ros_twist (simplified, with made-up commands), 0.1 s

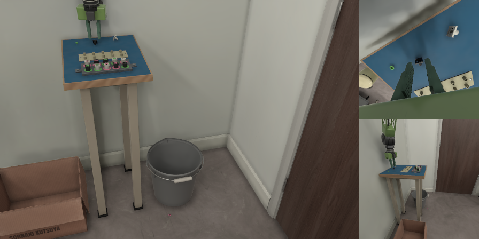R 1014 113 824, -1 0 -100, 52 -85 0, 28. Camera -46 -848 1401, 73 37 -58, 47 -88 4

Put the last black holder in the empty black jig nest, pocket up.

twist: {linear: {x: 0.004, y: 0.004, z: -0.035}, angular: {x: 0.00, y: 0.00, z: 0.00}}
gripper: {position: 0.028}
